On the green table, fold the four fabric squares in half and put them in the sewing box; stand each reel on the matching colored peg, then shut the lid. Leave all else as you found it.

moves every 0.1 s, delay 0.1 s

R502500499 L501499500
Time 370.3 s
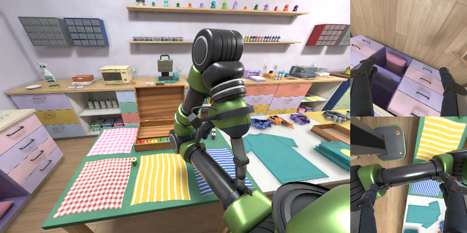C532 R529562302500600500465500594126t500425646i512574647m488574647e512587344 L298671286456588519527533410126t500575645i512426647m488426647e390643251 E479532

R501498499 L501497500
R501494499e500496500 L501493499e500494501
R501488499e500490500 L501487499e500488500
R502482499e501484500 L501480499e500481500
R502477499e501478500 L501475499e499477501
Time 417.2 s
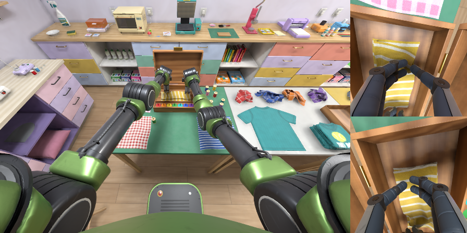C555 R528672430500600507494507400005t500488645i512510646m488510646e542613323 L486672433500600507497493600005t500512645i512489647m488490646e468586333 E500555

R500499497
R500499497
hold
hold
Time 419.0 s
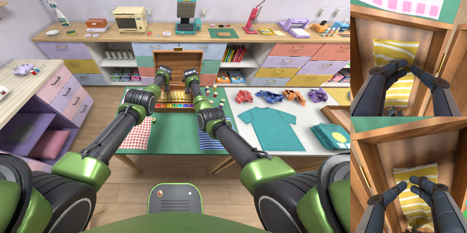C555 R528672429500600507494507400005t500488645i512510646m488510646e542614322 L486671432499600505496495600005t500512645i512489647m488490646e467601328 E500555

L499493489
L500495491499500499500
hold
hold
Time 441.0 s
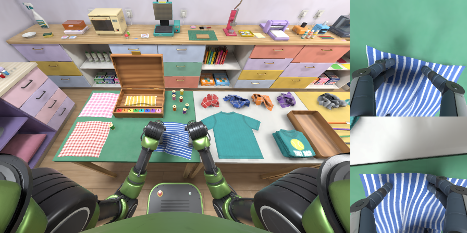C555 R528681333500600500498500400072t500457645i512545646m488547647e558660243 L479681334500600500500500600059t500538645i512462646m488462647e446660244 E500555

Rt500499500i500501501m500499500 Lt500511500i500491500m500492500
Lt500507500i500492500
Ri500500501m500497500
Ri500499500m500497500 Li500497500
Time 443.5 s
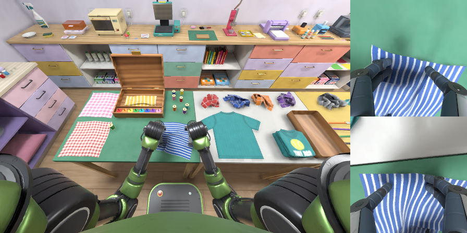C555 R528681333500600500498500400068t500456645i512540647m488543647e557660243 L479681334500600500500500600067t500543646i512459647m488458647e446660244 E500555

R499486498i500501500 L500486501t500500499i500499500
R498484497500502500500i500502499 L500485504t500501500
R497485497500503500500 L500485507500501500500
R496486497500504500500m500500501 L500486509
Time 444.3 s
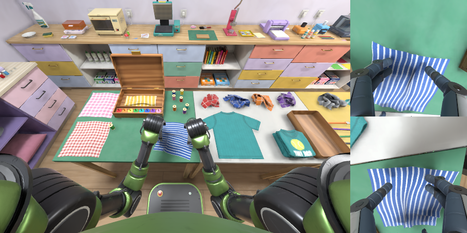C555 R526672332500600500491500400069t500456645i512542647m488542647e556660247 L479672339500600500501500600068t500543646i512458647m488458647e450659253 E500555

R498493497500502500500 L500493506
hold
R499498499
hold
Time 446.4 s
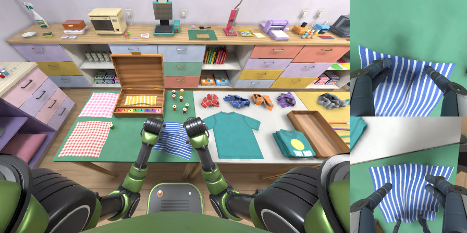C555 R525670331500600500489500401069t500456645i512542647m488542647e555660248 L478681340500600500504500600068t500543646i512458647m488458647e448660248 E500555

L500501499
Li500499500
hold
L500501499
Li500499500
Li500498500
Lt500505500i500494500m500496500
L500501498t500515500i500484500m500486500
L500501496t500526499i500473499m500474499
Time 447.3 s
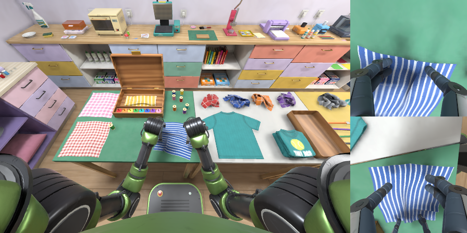C555 R525670331500600500489500401069t500456645i512542647m488542647e555660248 L478681340500600500504500600072t500545646i512456646m488456646e448660248 E500555

L500501495t500524498i500472498m500472498
L500501495t500510499i500478496m500477497
L499500495t500502500i500494499m500493499
L499499495t500494502i500507502m500507502
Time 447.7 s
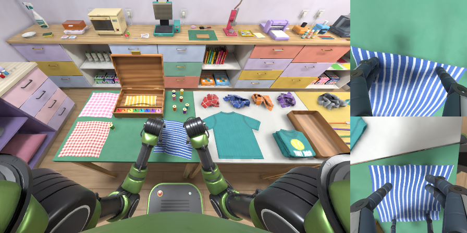C555 R525670331500600500489500401069t500456645i512542647m488542647e555660248 L478682338500600500504500600123t500569645i512428645m488429645e448660247 E500555

L500499495t500483503i500518505m500519504
L500499496t500498501i500506502m500505502
L500500496t500488501i500510502m500508502
L500501496t500481501i500516502m500514502
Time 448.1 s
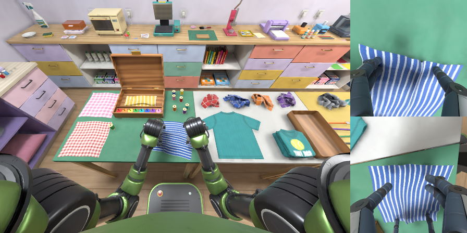C555 R525670331500600500489500401069t500456645i512542647m488542647e555660248 L478681337500600500504500600106t500560647i512437648m488437648e447660246 E500555

L500501495t500482501i500514502m500513502
L500502495t500491499i500509500m500509500
L499502495i500505499m500505499
L499503496t500502498m500504498
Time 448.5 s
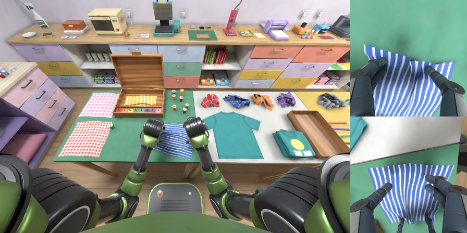C555 R525670331500600500489500401069t500456645i512542647m488542647e555660248 L478681336500600500504500600080t500544647i512448649m488447649e447660245 E500555

L499502496t500501499i500503499m500504499
L500502495i500503499m500503499
L500501496i500503499m500502499
Lm500502500
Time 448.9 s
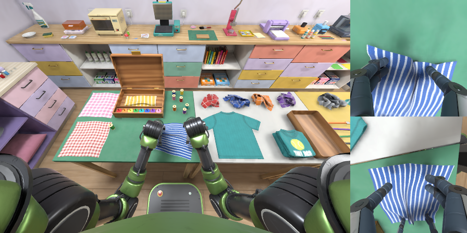C555 R525670331500600500489500401069t500456645i512542647m488542647e555660248 L478681335500600500504500600078t500546646i512451647m488451647e446660244 E500555

Lt500499500i500502500m500501500
hold
Li500501500
hold
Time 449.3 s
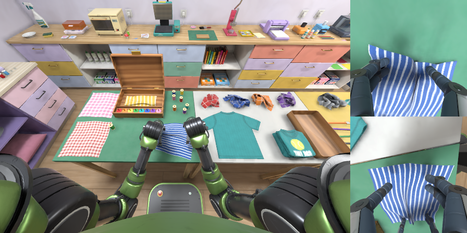C555 R525670331500600500489500401069t500456645i512542647m488542647e555660248 L478681334500600500504500600076t500546646i512453647m488452647e446660244 E500555

L500501499t500501500i500499500m500499500
L500502499t500510502i500491502m500491502
Lt500520501i500480501m500480501
Lt500526500i500479501m500476500
Lt500521498i500480498m500480498
Lt500517496i500485497m500488497
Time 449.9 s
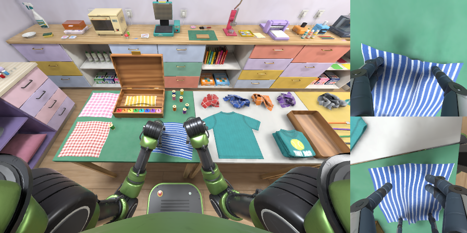C555 R525670331500600500489500401069t500456645i512542647m488542647e555660248 L478681334500600500504500600119t500568647i512433648m488431648e446660244 E500555

Lt500511496i500490497m500493498
Li500493498
Lt500499501i500497499
Lt500495502i500502500m500501500
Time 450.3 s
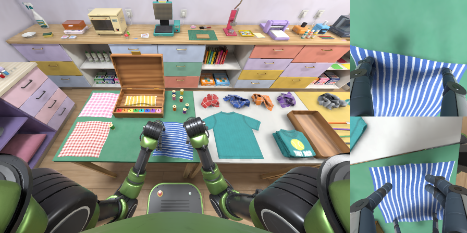C555 R525670331500600500489500401069t500456645i512542647m488542647e555660248 L478682334500600500504500600126t500582643i512419645m488422645e446660243 E500555

Lt500494502i500506501
R500501499 L500498499t500495501i500506501m500502500
R500502498 L500496499i500504501m500503501
R500503498500501500500 L500494499t500497501i500502501
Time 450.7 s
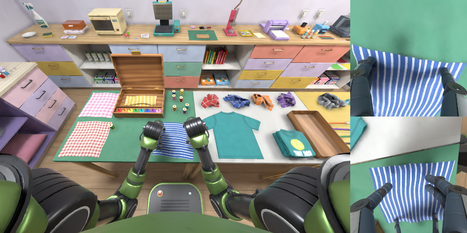C555 R525670331500600500489500401069t500456645i512542647m488542647e555660248 L478682334500600500504500600126t500575645i512425646m488424646e446660243 E500555

R500503498 L500492500t500499500
R500503498500501499500 L500492500t500501500
R501502498500501499500 L500493500
R500501498500501500500 L500496499
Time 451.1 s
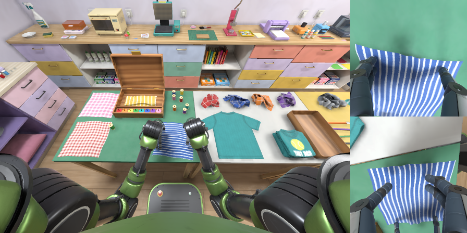C555 R525671331500600500488500401069t500456645i512542647m488542647e555660247 L478679334500600500504500600126t500574646i512426646m488426646e447660244 E500555

hold
R500500499
hold
hold
hold
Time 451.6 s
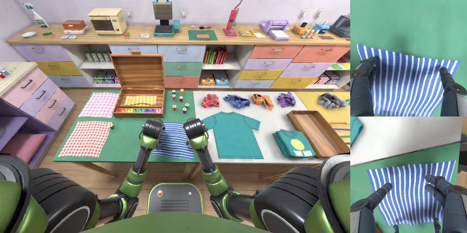C555 R525671330500600500487500401069t500456645i512542647m488542647e556660247 L478679334500600500504500600126t500575645i512426647m488426646e447660245 E500555

R500500499t500501500i500499500 Lt500496500i500504500m500505500
Rt500505500i500496500m500497500 Lt500488500i500512500m500512500
R500501498t500501500i500499500m500500499 L500499500t500488500i500512500m500512500
R500502498t500506500i500496500m500496500 L500499500500501500500t500489500i500511500m500511500
R500503498t500499500i500501500m500500499 Lt500489500i500511500m500511500
R500504499m500501500 L500499500t500489500i500511500m500511500
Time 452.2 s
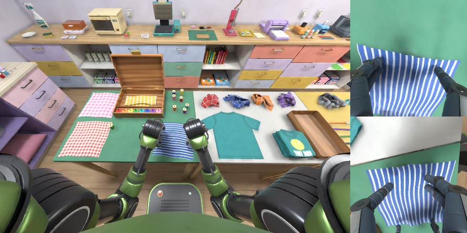C555 R525672330500600500487500401064t500459645i512540647m488541647e556660246 L478678334500600500504500600107t500563646i512439647m488439647e447660245 E500555

R501504499m500501500 Lt500489500i500511500m500511500
R501504498 L500499500500501500500t500489500i500511500m500511500
R501504498 L500499500t500489500i500510500m500510500
R500504498
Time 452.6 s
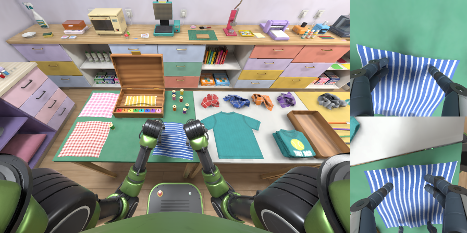C555 R525673330500600500487500401065t500458645i512541647m488541646e556660245 L478678335500600500505500600081t500550646i512452647m488452647e447660245 E500555

R500504498 L501499500500501500500t500499500i500502500m500502500
R500503498 L501499500t500492499i500506499m500506499
R500503498 L500499501t500481496i500515498m500515498
R500504499 L500499501500501500500t500494500i500505500m500505500
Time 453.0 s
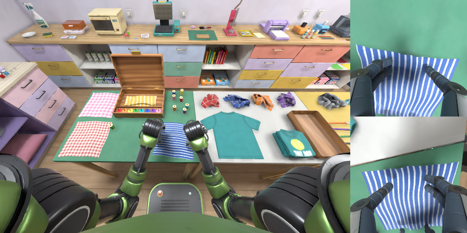C555 R525675330500600500487500401066t500458645i512541647m488541646e557660244 L478678335500600500506500600067t500543646i512459647m488458647e447660246 E500555

R500504499 Lt500506501i500496501m500496501
R501504499 Lm500492501
R501504498 Li500494500
R500504498 L500500500
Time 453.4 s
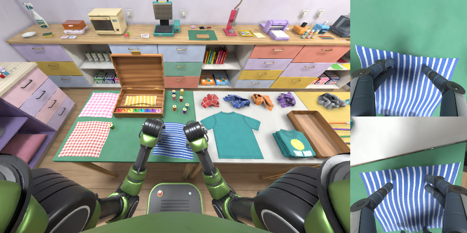C555 R525677329500600500487500401066t500458645i512541647m488541646e558660243 L478678335500600500507500600063t500541646i512461647m488460647e447660246 E500555

R500503499 L500501500
R500503499 L500502500
R500504499 L500502499
R500504499 L500502499
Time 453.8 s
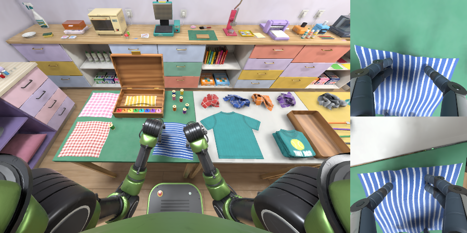C555 R525678329500600500487500401066t500458645i512541647m488541646e558660242 L478679336500600500507500600066t500542646i512459647m488459647e447660246 E500555

hold
R500501499 L500501499
R500502499 L500502499
R500504499 L500504499
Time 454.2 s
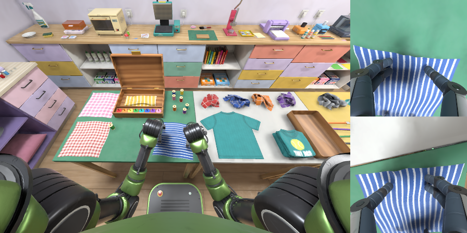C555 R525679329500600500487500401066t500458645i512541647m488541646e558660242 L478679336500600500507500600066t500542646i512459647m488459647e447660246 E500555

R500504499 L500504499
R500504499 L500504499
R500503500 L500503499
R500502500 L500503499
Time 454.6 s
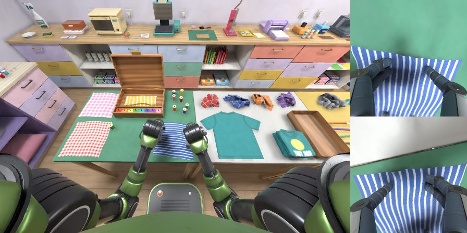C555 R525681329500600500487500401066t500458645i512541647m488541646e558660241 L478681336500600500507500600066t500542646i512459647m488459647e447660245 E500555

R500501499
R500502499 L500501499
hold
hold
Rt500504500i500496500m500496500 Lt500496499i500504500m500504500
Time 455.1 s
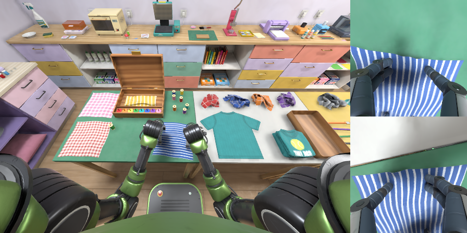C555 R525681329500600500487500401066t500458645i512541646m488541646e558660241 L478681336500600500507500600066t500542646i512459646m488459647e447660245 E500555

Rt500505500i500495500m500495500 Lt500495500i500505500m500505500
hold
Rt500505500i500495500m500495500 Lt500495500i500505500m500505500
Rt500505500i500495500m500495500 Lt500495500i500505500m500505500
Rt500505500m500495500 Lt500495500i500505500m500505500
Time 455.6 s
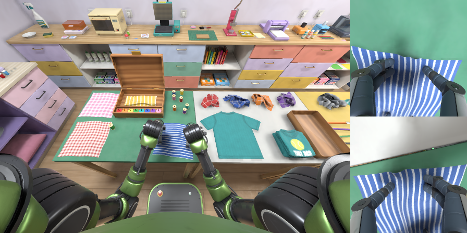C555 R525681330500600500487500401057t500463645i512537646m488536646e558660241 L478681336500600500507500600056t500537646i512464646m488464647e447660245 E500555

Rt500505500i500495500m500495500 Lt500495500i500505500m500505500
Rt500505500i500495500m500495500 Lt500495500i500505500m500505500
Rt500505500m500495500 Lt500495500i500505500m500505500
Rt500505500i500496500m500495500 Lt500495500i500505500m500505500
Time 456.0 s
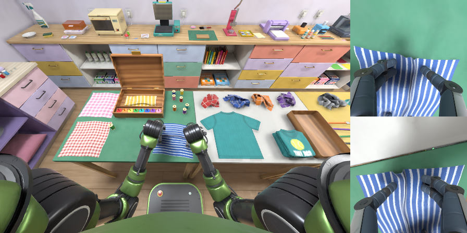C555 R525681330500600500487500401047t500468645i512532646m488532646e558660241 L478681336500600500507500600046t500532646i512469646m488469647e447660245 E500555

Rt500505500i500496500m500495500 Lt500495500i500505500m500505500
Rt500505500i500496500m500495500 Lt500495500i500505500m500505500
Rt500505500i500496500m500496500 Lt500495500i500505500m500505500
Rt500505500i500496500m500496500 Lt500495500i500504500m500505500
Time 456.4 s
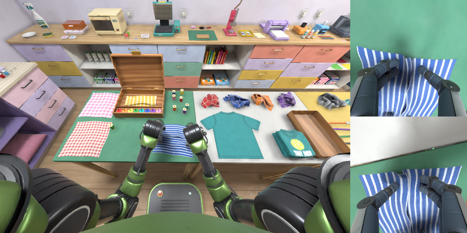C555 R525681330500600500487500401039t500472645i512529646m488527646e558660241 L478681336500600500507500600036t500527646i512474646m488474647e447660245 E500555

Rt500505500i500496500m500496500 Lt500495500i500504500m500505500
Rt500505500i500496500m500496500 Lt500495500i500504500m500505500
Rt500504500i500496500m500496500 Lt500495500i500504500m500505500
Rt500504500i500496500m500496500 Lt500495500i500504500m500505500
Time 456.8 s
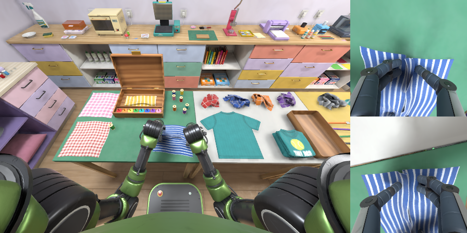C555 R525681330500600500487500401028t500479645i512524646m488523646e558660241 L478681336500600500507500600024t500521645i512479646m488480647e447660245 E500555

Rt500504500i500496500m500496500 Lt500495500i500504500m500505500
Rt500504500i500496500m500496500 Lt500495500i500504500m500505500
Rt500504500m500496500 Lt500495500i500504500m500505500
Rt500504500i500496500m500496500 Lt500496500i500504500m500505500
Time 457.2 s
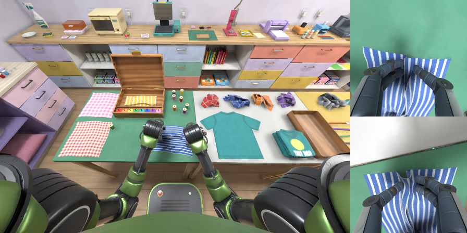C555 R525681330500600500487500401020t500483645i512520646m488519646e558660241 L478681336500600500507500600014t500515645i512483646m488485647e447660245 E500555

Rt500504500m500496500 Lt500496500i500504500m500505500
Rt500504501i500496501m500496501 Lt500496500i500504500m500505500
Rt500504501m500496501 Lt500496500i500504500m500505500
Rt500504500i500496500m500495500 Lt500496500i500504500m500505500
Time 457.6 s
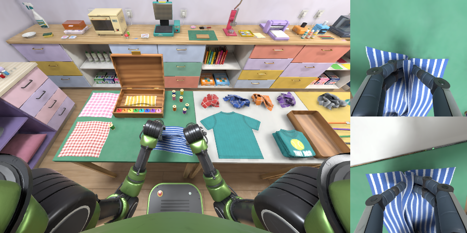C555 R525681330500600500487500401011t500487645i512517646m488515647e558660241 L478681336500600500507500600004t500510645i512488646m488491647e447660245 E500555

Rt500505500i500495500m500494500 Lt500496500i500504500m500505500
Rt500505500i500495500m500494500 Lt500495500i500505500m500505500
Rt500505500i500495500m500494500 Lt500500499i500506500m500506500
Rt500505500i500495500m500494500 Lt500500499i500507499m500502499
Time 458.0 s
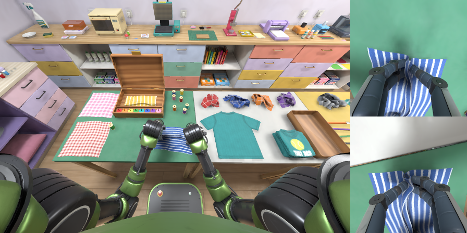C555 R525681330500600500487500401002t500492646i512512647m488510647e558660241 L478681336500600500507500600001t500509646i512489648m488493648e447660245 E500555

Ri500495500m500494500 Li500508499
Rt500501499i500494499m500493499 Li500507499
Ri500493499m500498499 Li500502499m500502499
Rt500501499i500493499 Lt500486494i500510495m500512495
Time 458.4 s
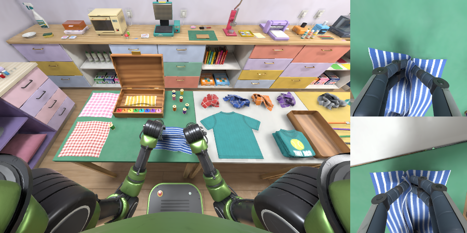C555 R525681330500600500487500401000t500492646i512509647m488507648e558660241 L478681336500600500507500600001t500512646i512494648m488493647e447660245 E500555

Ri500493499 Lt500475486i500520489m500521489
Rt500508497i500494497m500493497 Lt500467478i500527484m500528484
Rt500520489i500485492m500483492
Rt500530480i500477486m500474486
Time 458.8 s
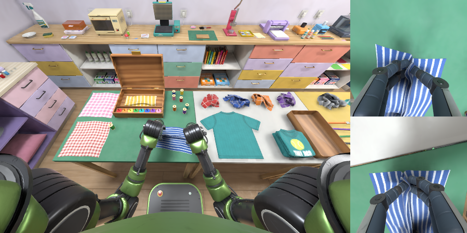C555 R525681330500600500487500401000t500492646i512506647m488506647e558660241 L478681336500600500507500600000t500509644i512494647m488495647e447660245 E500555

Rt500532477i500474484m500473484 Lt500470480
Rt500531478i500475485
hold
hold
